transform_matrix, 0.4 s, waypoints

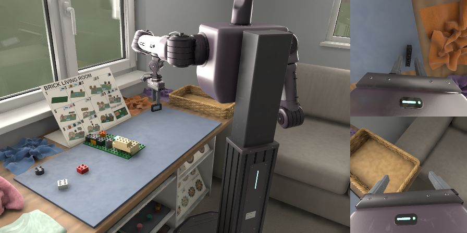R 450 -316 157, 65 -18 -74, -26 -96 1, 110. L 607 145 75, 0 0 -100, 97 26 0, 32. Base. Camera -902 640 683, 85 -35 -41, -37 -93 3
right matrix: 0.716 -0.264 0.646 0.450 -0.191 -0.965 -0.181 -0.316 0.671 0.006 -0.741 0.157; gripper: 0.110
left matrix: -0.259 0.966 0.001 0.607 0.966 0.259 -0.002 0.145 -0.002 0.001 -1.000 0.075; gripper: 0.032
base: 0.000 0.000 0.000

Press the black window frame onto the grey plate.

right matrix: 0.716 -0.264 0.646 0.451 -0.191 -0.965 -0.181 -0.316 0.671 0.006 -0.742 0.157
left matrix: -0.258 0.966 0.001 0.606 0.966 0.258 -0.002 0.144 -0.002 0.001 -1.000 0.061
